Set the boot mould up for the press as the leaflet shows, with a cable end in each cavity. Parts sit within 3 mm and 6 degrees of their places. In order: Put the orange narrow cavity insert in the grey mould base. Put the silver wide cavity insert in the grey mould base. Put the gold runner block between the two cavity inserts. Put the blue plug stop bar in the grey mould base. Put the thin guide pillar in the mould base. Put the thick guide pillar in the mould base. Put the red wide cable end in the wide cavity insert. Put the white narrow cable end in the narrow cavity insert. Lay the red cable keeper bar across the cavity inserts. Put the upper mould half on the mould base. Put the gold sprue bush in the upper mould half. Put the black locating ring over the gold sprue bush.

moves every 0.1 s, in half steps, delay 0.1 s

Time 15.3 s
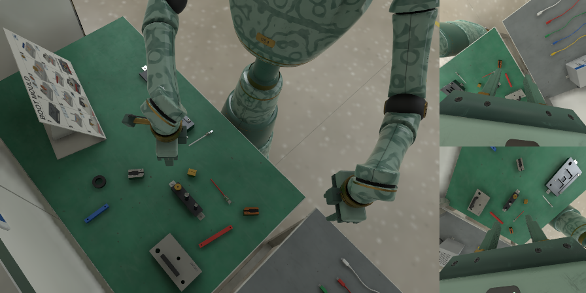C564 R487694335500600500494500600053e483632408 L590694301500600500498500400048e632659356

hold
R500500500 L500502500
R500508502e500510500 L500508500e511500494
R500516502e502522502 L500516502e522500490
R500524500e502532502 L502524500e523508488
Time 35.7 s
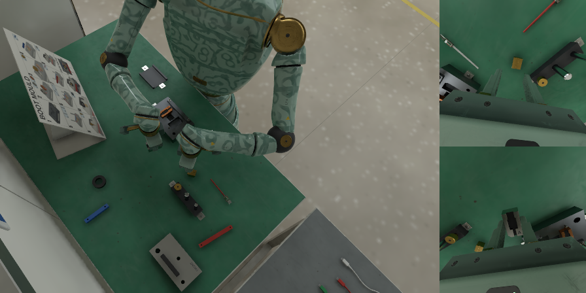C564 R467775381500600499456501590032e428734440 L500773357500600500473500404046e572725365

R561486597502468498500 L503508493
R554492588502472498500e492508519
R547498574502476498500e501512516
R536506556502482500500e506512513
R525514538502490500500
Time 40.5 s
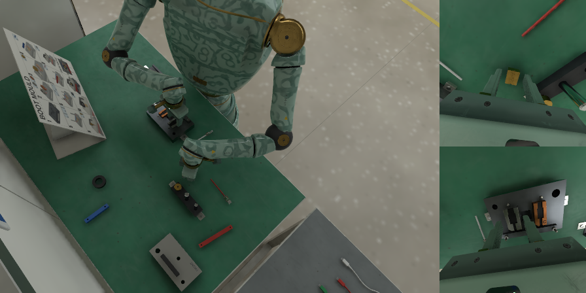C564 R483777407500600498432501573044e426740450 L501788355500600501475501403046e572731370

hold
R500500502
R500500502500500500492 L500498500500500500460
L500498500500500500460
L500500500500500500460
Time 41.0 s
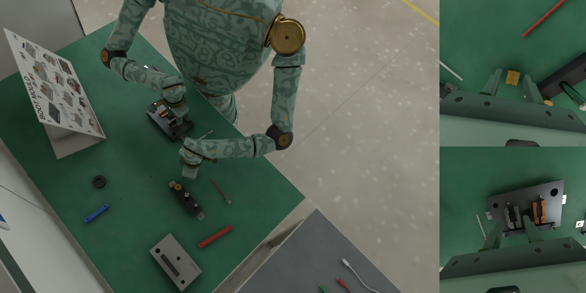C564 R483776407500600498432501573036e426739449 L502788355500600501475500403040e573731370

hold
R496498501500504500500 L500498500
R478496506500524500500e485498513 L500490500
R459494514500544500500e469492525 L499478504
R445494520500558502500e457486532 L493466517500504500500
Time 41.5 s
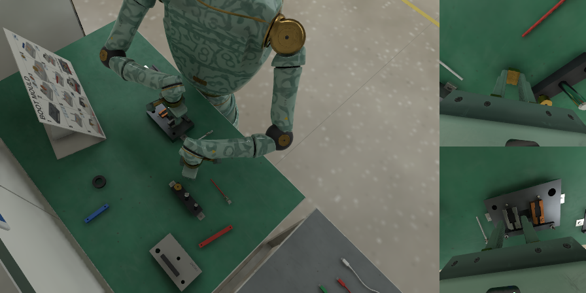C564 R481776407500600498438501578036e425739450 L502787355500600501475501403024e573731370

R441494521500564502500e455484534 L485460534500510500500
R441494521500564500500e454482538 L474462558500518500500
R441494521502564500500e456480538 L466468583500524498500
R439494521502564500500e459478541 L461476598500528498500
R439494521500564500500e461478543 L457482606500530500500
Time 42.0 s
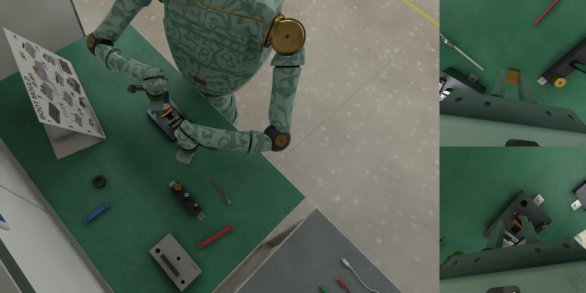C564 R465774413499600499492501600036e412734460 L496778368500600500464500407024e568729368

R441492519500564502500e463476544 L455484607500532500500
R441494521502564500500e467476545 L457484608502532500500
R441494521502564500500 L458486602502530500500
R441494521500564500500 L461492596500528500500
R441494519500564502500 L466496583500524500500e443508534
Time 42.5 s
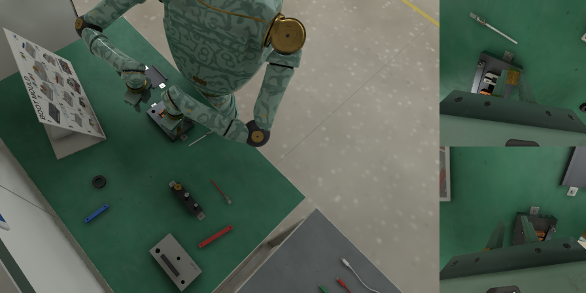C564 R449773418499600500552500586036e402728473 L484774396500600500438500422024e551730372

R441494521500564502500 L473502568500520500500
R441492521500564500500 L483512548500512500500
R441492521500564500500 L490518529
R441494519500564500500e483470544 L495512513502502502500
R441494519500564500500e488472542
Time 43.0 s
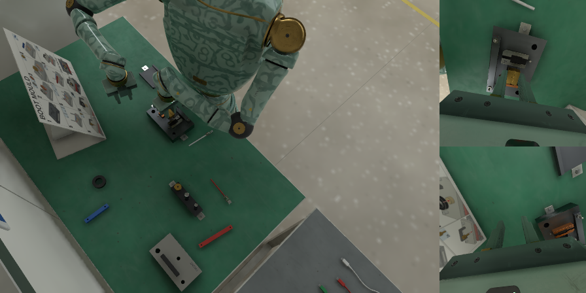C564 R432771424499600500592501539036e395718486 L477776413501600500427500432024e540733380

R441492519500564500500 L500498500500500500500
R441492519500564500500
R441494521500562502500
R439494521500562502500
R439492519500564500500
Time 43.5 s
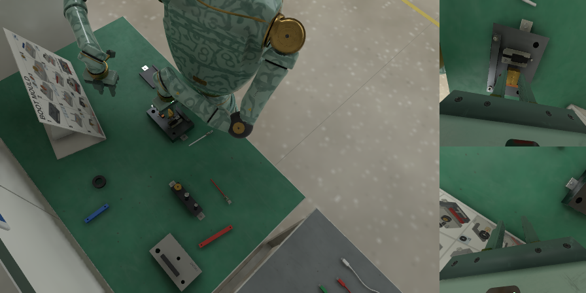C564 R416770429500600500598500479036e391709497 L477777413500600500427500432024e540733381

R441492519500564500500
R441492519500564500500
R441494521500564500500
R441494521500564502500
R441492519500562502500
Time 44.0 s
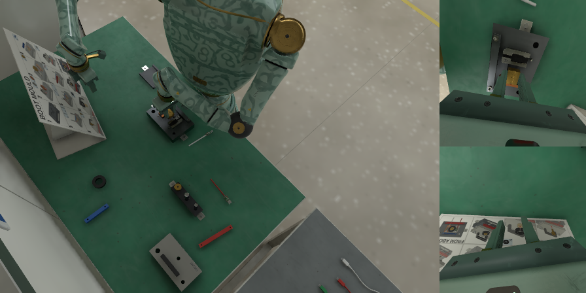C564 R399768434500600500567500426036e390699505 L477777413500600500427500432024e540733381

R450492517500554500500
R460494515500544500500
R478498508500524502500
hold
R500498500500500500500
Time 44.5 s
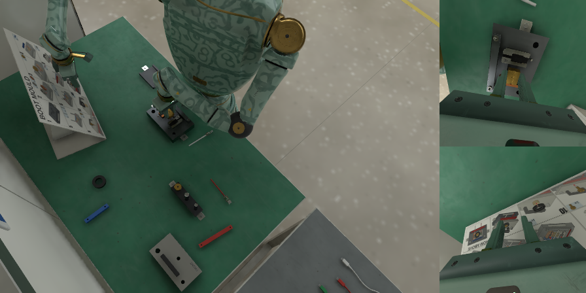C564 R387767438500600500528500404036e390693508 L477777413500600500427500432024e540733381

R500498500500500500500
hold
R502500500 L502502500
L502508500
L502510502
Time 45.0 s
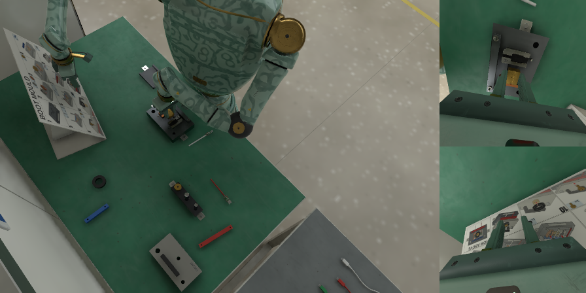C564 R387767438500600500528500404036e390693508 L477777413500600500427500432024e540733381

L502508502
L502508502500500502500
L502510500
L502508500
L500504500
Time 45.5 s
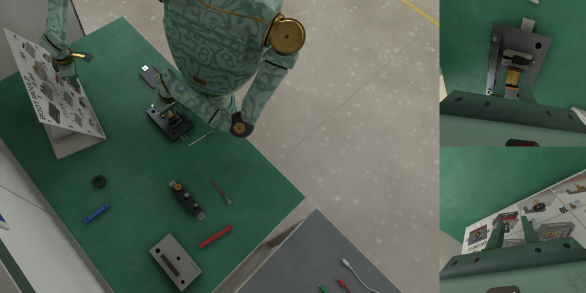C564 R387767438500600500528500404036e390693508 L477780413500600500427500432024e542735382

L500504500
L500506500
L500510500
L500514500
L500498500500500500500
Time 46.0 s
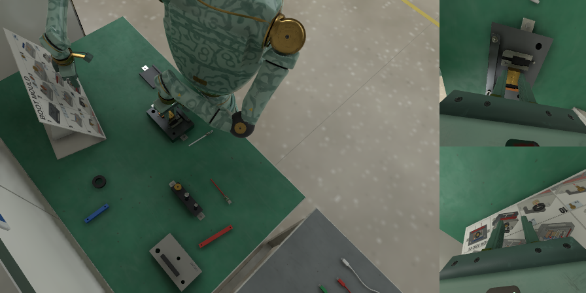C564 R387767438500600500528500404036e390693508 L477780413500600500426500432024e542736382

hold
hold
hold
hold
hold
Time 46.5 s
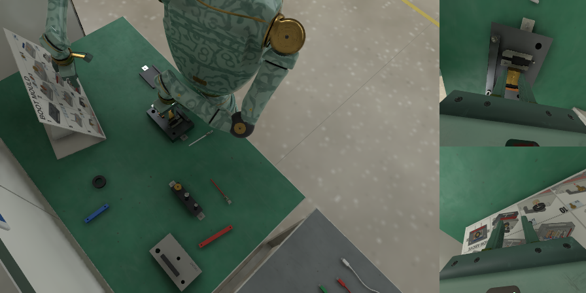C564 R387767438500600500528500404036e390693508 L477780413500600500426500432024e542736382

L500496500
L500494500
hold
L502498500
L502500500
L502502500
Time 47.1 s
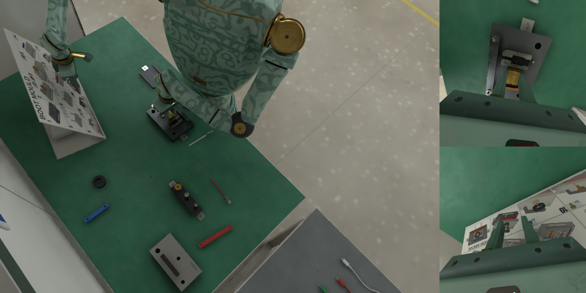C564 R387767438500600500528500404036e390693508 L477780413500600500426500432024e542735382

L500502500
L500502500
L500502500
L500504500
L500508500
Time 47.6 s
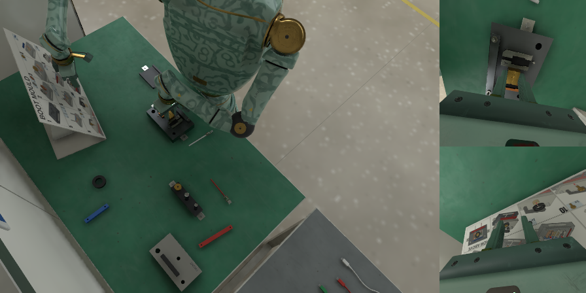C564 R387767438500600500528500404036e390693508 L477780413500600500426500432024e542735382

L500512500
L502516500
L500498500
hold
hold
hold
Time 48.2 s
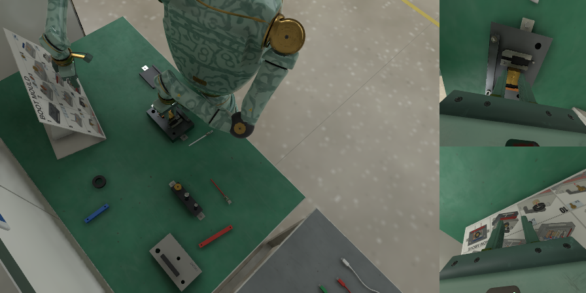C564 R387767438500600500528500404036e390693508 L477780413500600500426500432024e542735382

hold
L500502500
L500504500
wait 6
L500504498
L498504498
L496504499
L498504502
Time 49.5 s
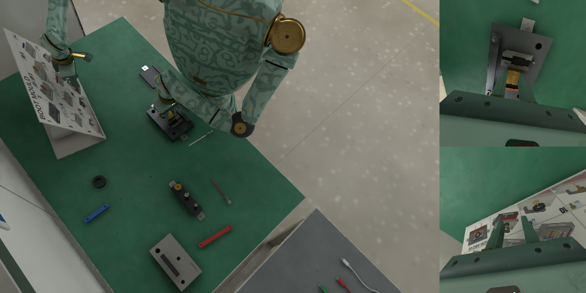C564 R387767438500600500528500404036e390693508 L477780413500600500426500432024e542735382

hold
hold
L497502504
L499502504
L501504504
L502504502
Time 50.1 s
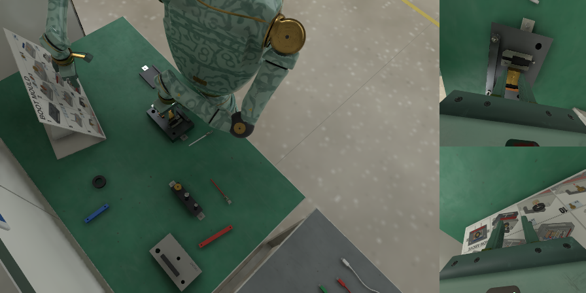C564 R387767438500600500528500404036e390693508 L477780413500600500426500432024e541735382

hold
L504502503
L504504501
L502504498
L501504496
hold
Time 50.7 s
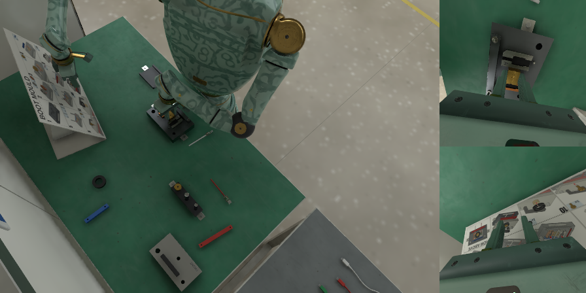C564 R387767438500600500528500404036e390693508 L477780413499600500426500432024e542735382

L499504496
L497504493
L498500498
L500500500
L500502500500500500500
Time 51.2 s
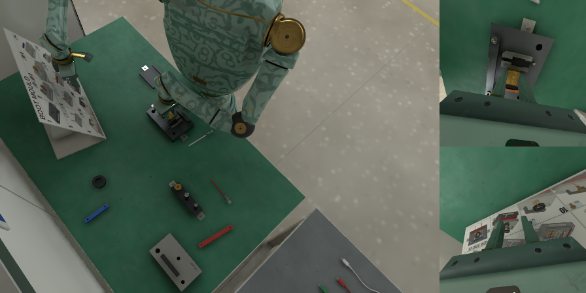C564 R387767438500600500528500404036e390693508 L478781413500600501426501432024e542736382

L502504500502500498500
L502504500
L502504500
L500506502
L500506502502500500500
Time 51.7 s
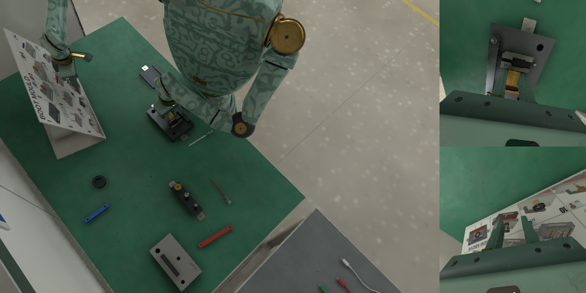C564 R387767438500600500528500404036e390693508 L478782413500600502426501432024e543736382

L500504500
L502504500
L502506500
L502506500500500498500
hold
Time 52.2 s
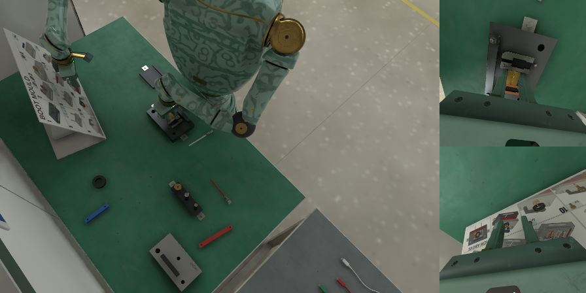C564 R387767438500600500528500404036e390693508 L478783413500600502426501432024e543737383

hold
hold
L502504500
L502504500500500500500
L500498500
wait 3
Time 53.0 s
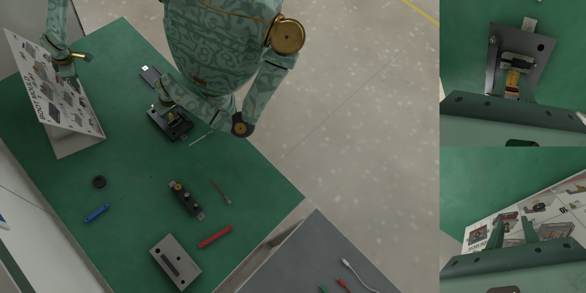C564 R387767438500600500528500404036e390693508 L477783413501600502426502432024e542736382

hold
L500500500500500500512
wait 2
L502498500
hold
L500498500
R508502491 L500492500
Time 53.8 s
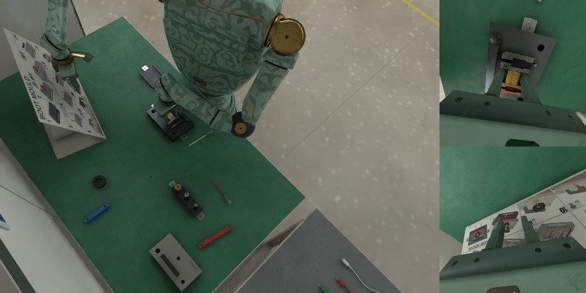C564 R387767438500600500528500404036e390693508 L478783413501600502426502432036e543736382

R517504477 L500482500
R528508459 L509472494500498500500
R539512444 L521462484500496500500
R545512433 L541460467500490500500
R551512426500500500500 L563466449500484500500e560478453
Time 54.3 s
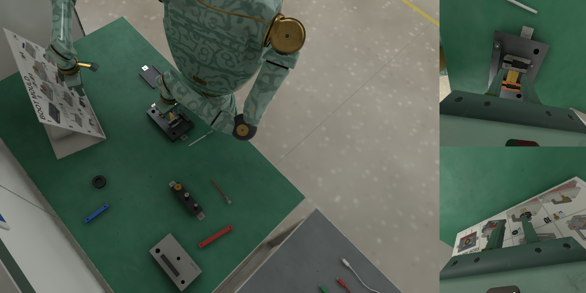C564 R393769430500600500528500404036e390702501 L480777412501600502427502431036e543733378

R550512430 L582474436500480500500e586482454
R542512441 L591482430500478498500e602480459
R533508454 L594486426500478498500e610476466
R523506466 L594488426500478498500e615474475
R514504478 L596488427500478498500e617472486
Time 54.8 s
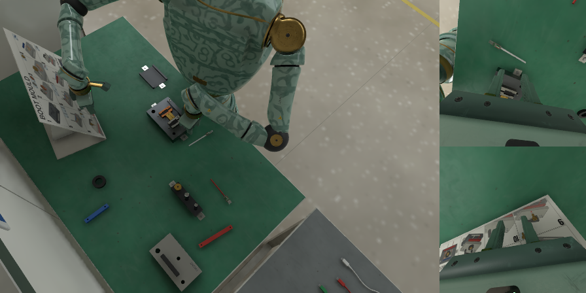C564 R405772412500600500528500404036e393714484 L504770392499600502443501418036e567727367

R508502491 L596488425498476498500e617468496
R502498498 L594486425498476498500e613464506
L594486426500478500500
L594488426500478500500
L594488426498478498500
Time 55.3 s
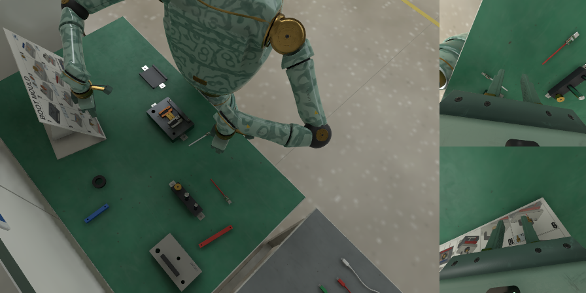C564 R406772410500600500528500404036e394715481 L530766372499600501462501408036e599718367

L594488426498478498500
L589488430498478500500
L580488436500480500500
L569490446500484500500
L555492458498486498500
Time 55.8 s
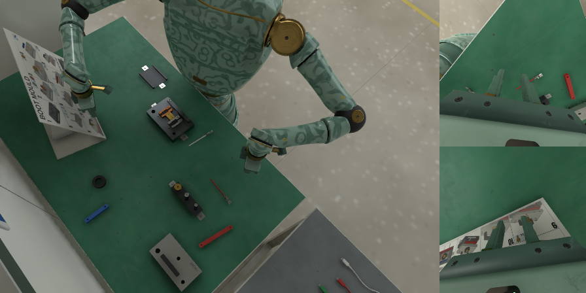C564 R406772410500600500528500404036e393715481 L553763353499600501481500402036e621703374

L539494469498490498500
L524496480500494500500
hold
hold
hold
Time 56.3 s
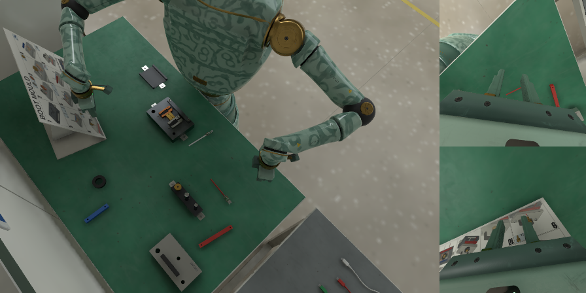C564 R406772410500600500528500404036e393715481 L561762347500600500487500401036e626698377

hold
B500501501
B503506511
B508516528
B511526543
